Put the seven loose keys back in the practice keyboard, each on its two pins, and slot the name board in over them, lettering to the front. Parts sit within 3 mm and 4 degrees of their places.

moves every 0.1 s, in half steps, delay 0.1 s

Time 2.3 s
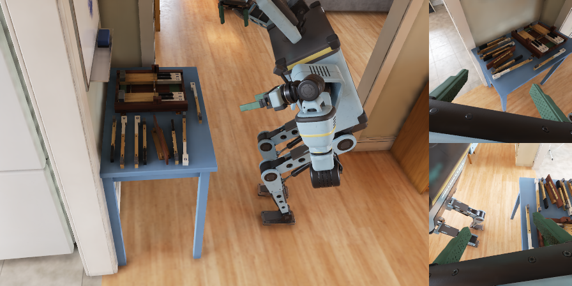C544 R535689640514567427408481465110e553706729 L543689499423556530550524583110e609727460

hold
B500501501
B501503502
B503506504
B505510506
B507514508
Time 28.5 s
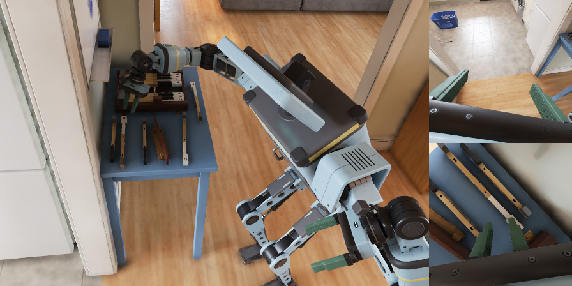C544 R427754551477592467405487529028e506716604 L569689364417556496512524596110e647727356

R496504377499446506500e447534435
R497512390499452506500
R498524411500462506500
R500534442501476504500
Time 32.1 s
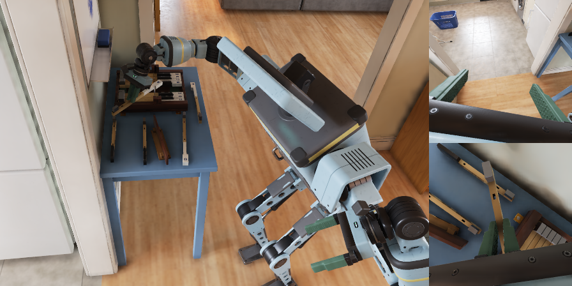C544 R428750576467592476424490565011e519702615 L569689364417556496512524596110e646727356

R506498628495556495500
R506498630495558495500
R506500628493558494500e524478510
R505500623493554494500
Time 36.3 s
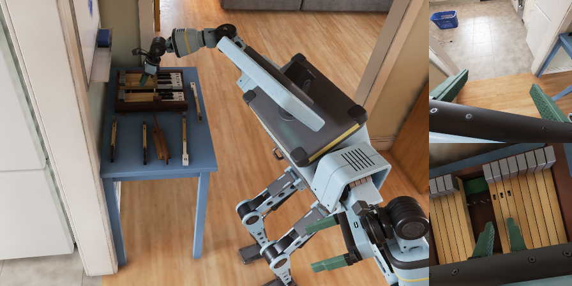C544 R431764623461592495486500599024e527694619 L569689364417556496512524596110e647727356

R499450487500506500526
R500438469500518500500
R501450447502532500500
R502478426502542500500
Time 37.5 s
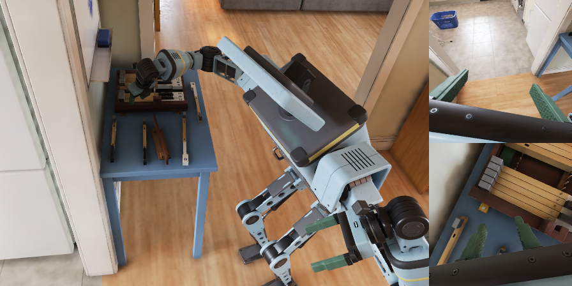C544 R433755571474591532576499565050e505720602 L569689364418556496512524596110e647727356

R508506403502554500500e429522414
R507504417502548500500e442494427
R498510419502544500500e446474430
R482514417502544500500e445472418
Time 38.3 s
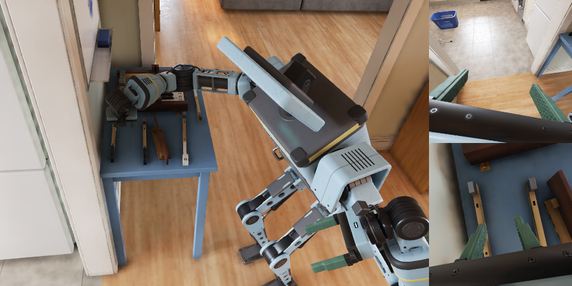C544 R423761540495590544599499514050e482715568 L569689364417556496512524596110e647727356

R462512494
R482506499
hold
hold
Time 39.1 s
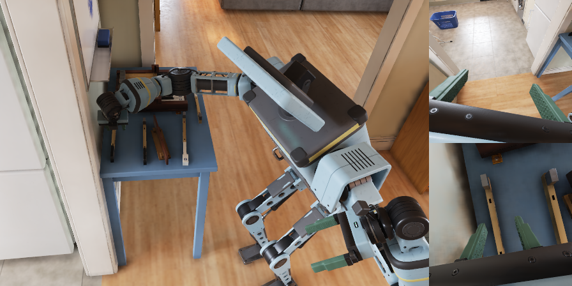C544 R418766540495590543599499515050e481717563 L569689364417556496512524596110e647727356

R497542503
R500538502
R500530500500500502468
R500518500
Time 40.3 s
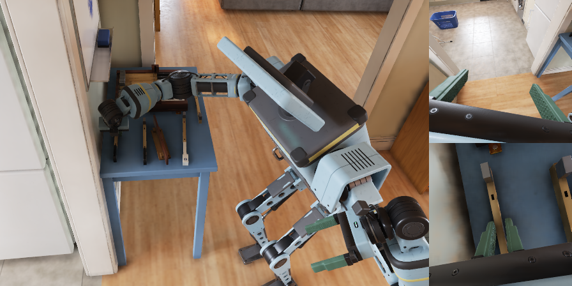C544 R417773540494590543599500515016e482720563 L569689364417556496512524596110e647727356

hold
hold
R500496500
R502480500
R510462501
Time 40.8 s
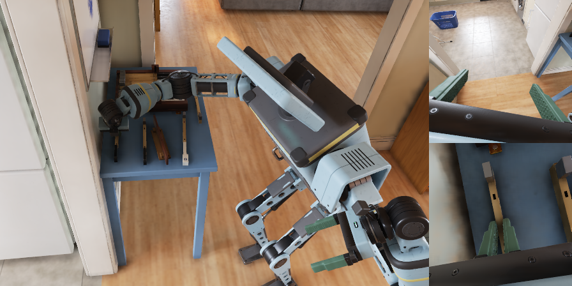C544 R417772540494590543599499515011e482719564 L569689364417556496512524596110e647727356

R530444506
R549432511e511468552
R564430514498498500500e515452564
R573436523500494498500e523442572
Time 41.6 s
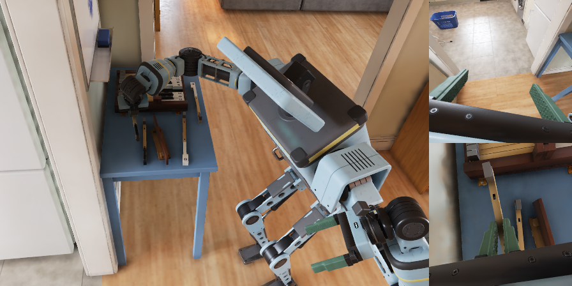C544 R436750554485590540593500536011e495705594 L569688364417556496512524596110e647727356

R490498611500436498500
R489498609498436500500
R491498609498436500500
R492498610500434500500
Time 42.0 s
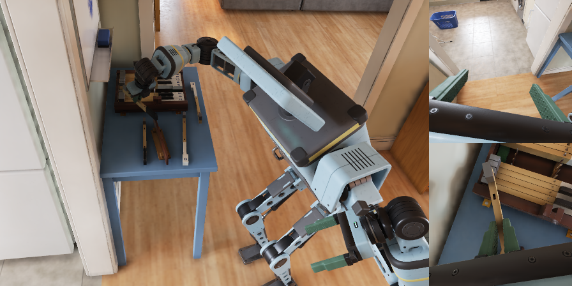C544 R434750578470591528566499575011e513703612 L569689364417556496512524596110e647727356

R492498610500434500500
R493498608500436500500
R493496601500438500500
R494498596500440500500
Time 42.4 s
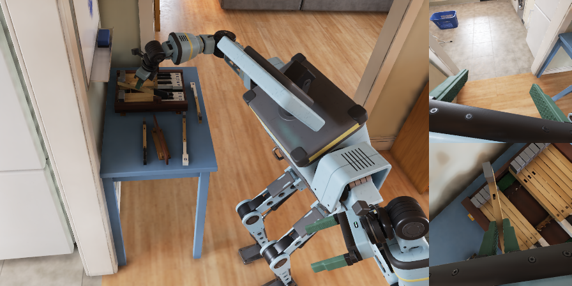C544 R432749601461591510525500597011e528700620 L569689364417556496512524596110e647727356

R497504586500446500500e518502509
R498514572502456500500e507508504
R497524545502472500500
R499530518
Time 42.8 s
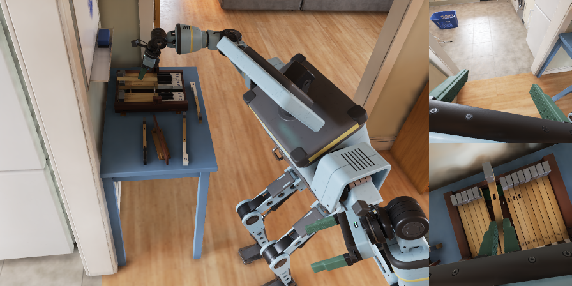C544 R432751618460591495489500599011e531701621 L569689364417556496512524596110e646727356

R500524502502496499500
hold
hold
hold
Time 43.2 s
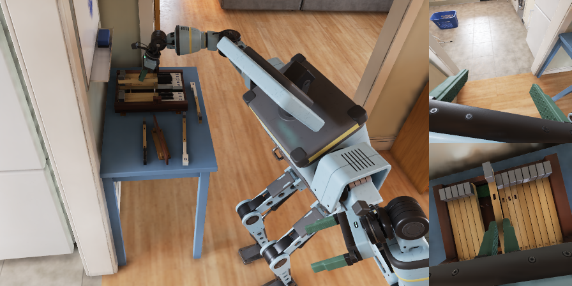C544 R431755619461592495486499599011e530701620 L569689364417556496512524596110e646727356

hold
R500500500
R500502500500498500500
R500506500
R500508500
R500510500
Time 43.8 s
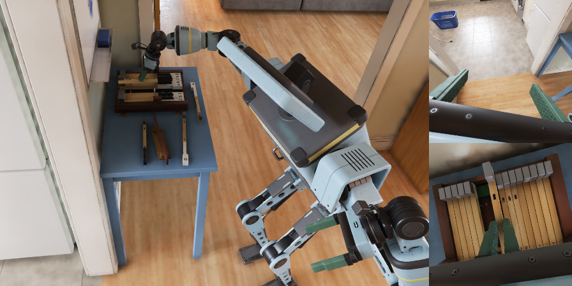C544 R431756619461592495485499599011e530701620 L569689364417556496512524596110e647727356

R500510500
R500510500
R500510500
R500510500
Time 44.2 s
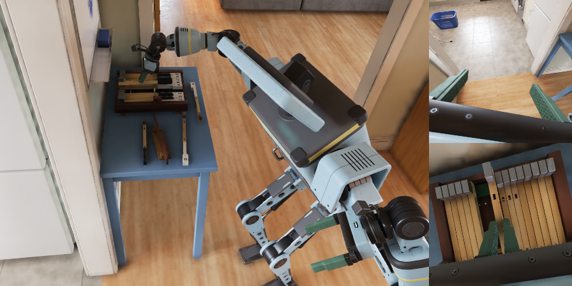C544 R431758619461592495485499599011e530701620 L569689364417556496512524596110e647727356

R502512500
R502512500
R500510500
R500510500
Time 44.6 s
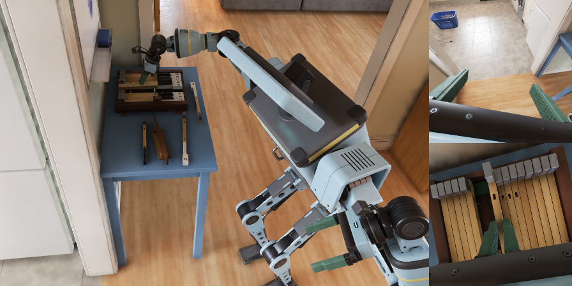C544 R432761619461592495485499599011e529701620 L569689364417556496512524596110e647727356

R500510500
R500510500
R500510500500500502500
R500510500499500504500
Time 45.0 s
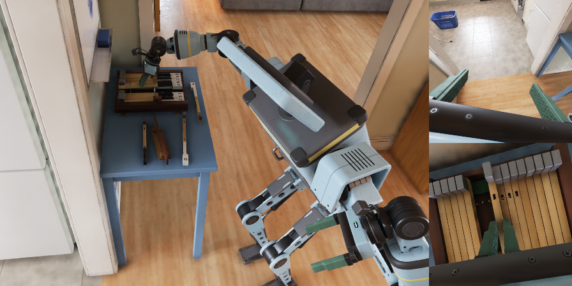C544 R431763619461592495485499599011e529701620 L569689364417556496512524596110e647727356

R502510500
hold
hold
hold
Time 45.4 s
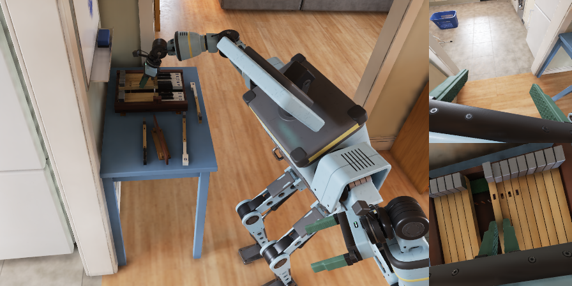C544 R432765619459591494485499599011e530701620 L569689364417556496512524596110e647727356

R500500500500500500513
hold
hold
hold
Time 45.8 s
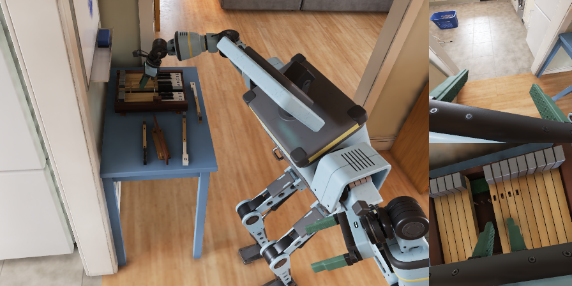C544 R432765619459591494485499599024e530701620 L569689364417556496512524596110e647727356

R500492500
R500476500
R503456497500504500504
R512440485500512500500
R529442466498524500500
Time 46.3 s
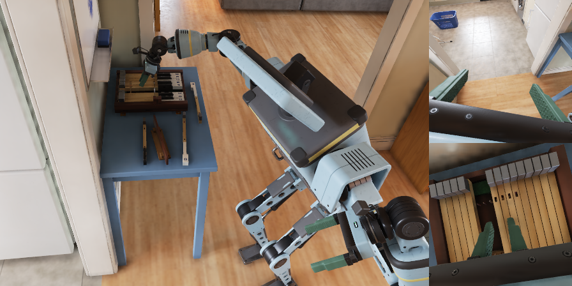C544 R432758619459591495487499599028e532700621 L569689364417556496512524596110e647727356

R547466446499540498500e538492512
R559492431500552498500e532496510
R564504421500558498500e519496505
R568504418499560498500e506494501
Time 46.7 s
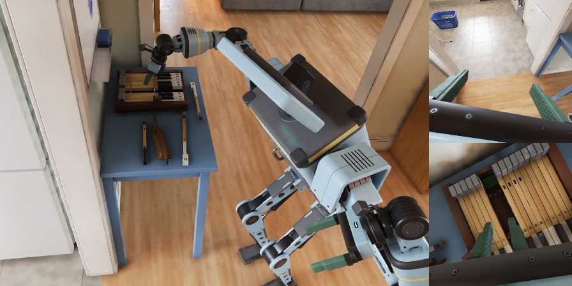C544 R443752606460591508518499598028e539698623 L569688364417556496512524596110e646727356

R573508416497562495500e490502498
R574504414497566497500e477504494
R577506410499566498500e460508488
R577504410499566498500e447510482
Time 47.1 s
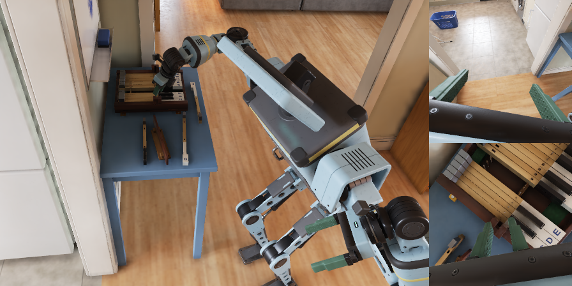C544 R458753588469592524561500580028e535699622 L569689364417556496512524596110e646727356

R577504410497566497500e434514475
R577506410497566497500
R577506408497564497500
R574508412497562495500
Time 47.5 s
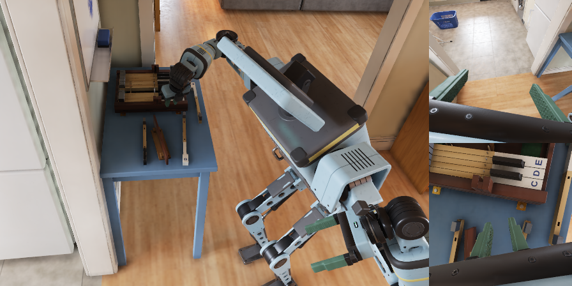C544 R475754569483592534591501542028e520702616 L569689364417556496512524596110e647727356

R563518425497552495500
R548530442499540498500
R529538466499524498500
R509538488
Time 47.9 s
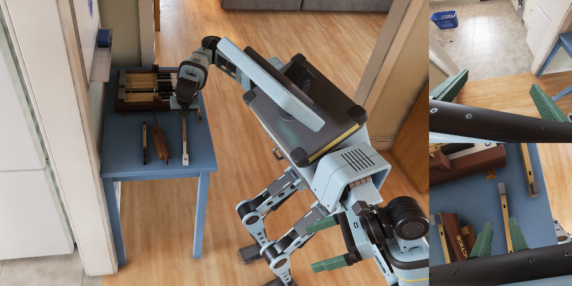C544 R487758555496593537600500509028e509706608 L569689364417556496512524596110e647727356

R500524498
R500508500
hold
R500500500
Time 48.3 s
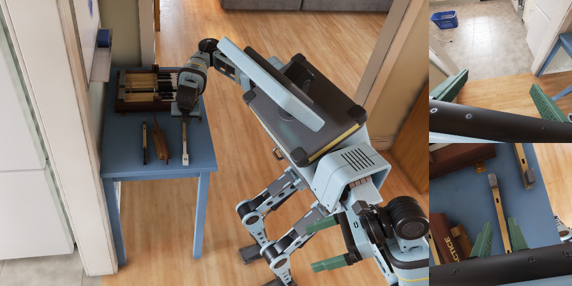C544 R487762554497593536600500508028e509707608 L569689364417556496512524596110e647727356

R500502500
R500512498
R501522496
R501532496
R500536498
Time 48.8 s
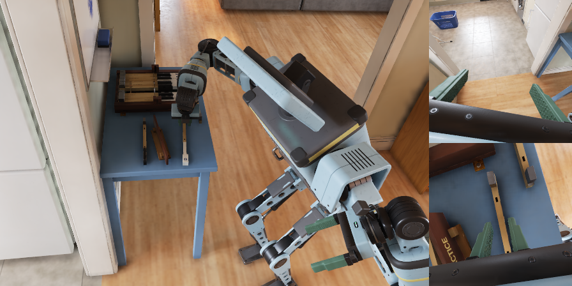C544 R487766554497593536600500508028e509708608 L569689364417556496512524596110e647727356

R500532500
R500524500500500500472
R500514500
R500506500
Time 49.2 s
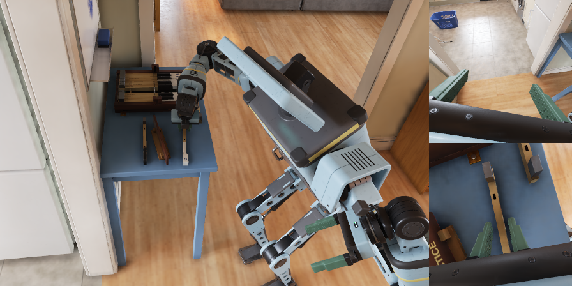C544 R487772554498593536600499508016e508709607 L569689364417556496512524596110e647727356

hold
R500500500
R500482500
R500460500
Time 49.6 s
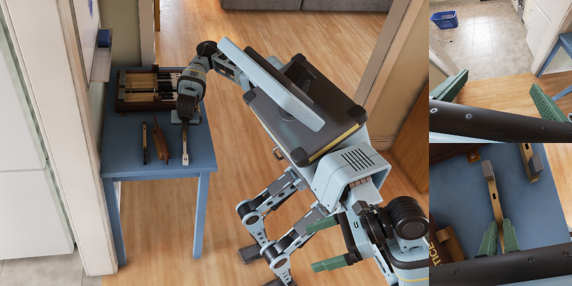C544 R487772554498593537600499508011e508709607 L569689364417556496512524596110e647727356

R500430500
R497412503500498500500
R477416525500482500500
R454434552500462500500
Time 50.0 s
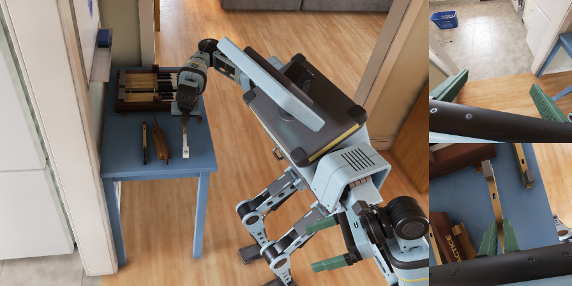C544 R486756554497593536599500510011e511705609 L569689364417556496512524596110e647727356

R435462574500448500500
R427486582500440500500
R422498587500434500500
R419500591498432500500e570490534
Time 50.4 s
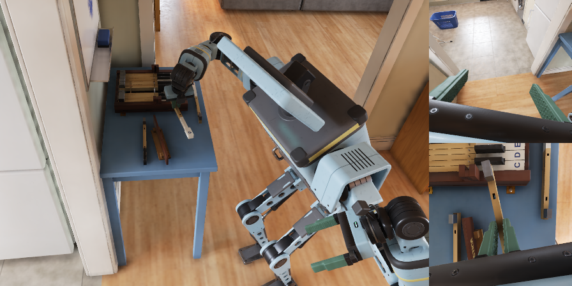C544 R473749570484594531588499548011e525700618 L569689364417556496512524596110e646727356

R416500592498430500500e561496526
R417500590500430502500e549500519
R419500589500432502500
R422500585500434500500
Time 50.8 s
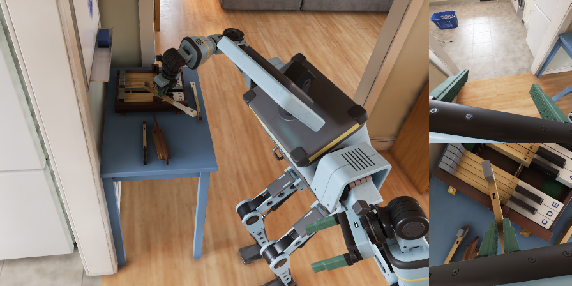C544 R455750590472594518553499585011e535700622 L569689364417556496512524596110e646727356

R423500583500434500500
R426500580500436500500
R434504574500442500500
R442510566500448502500
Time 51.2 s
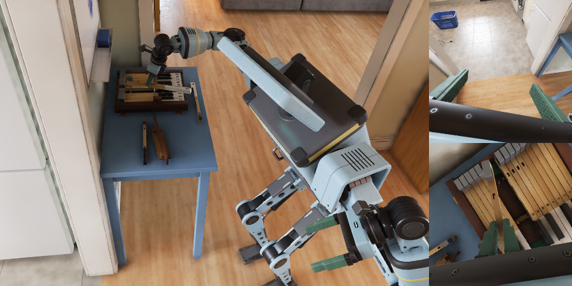C544 R440749607468595503508500600011e532700621 L569689364417556496512524596110e647727356

R455520546500462502500
R476532523502480500500
R492530506
R500516500
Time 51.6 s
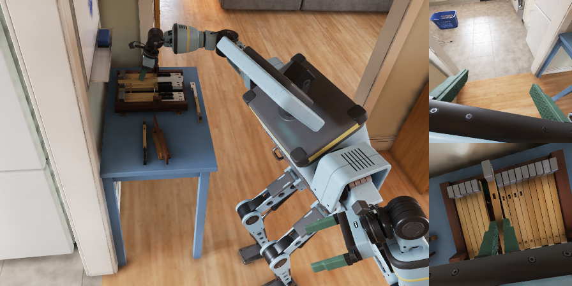C544 R432754616468595496485499599011e527701619 L569689364417556496512524596110e647727356

hold
hold
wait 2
R498500500
R498504500
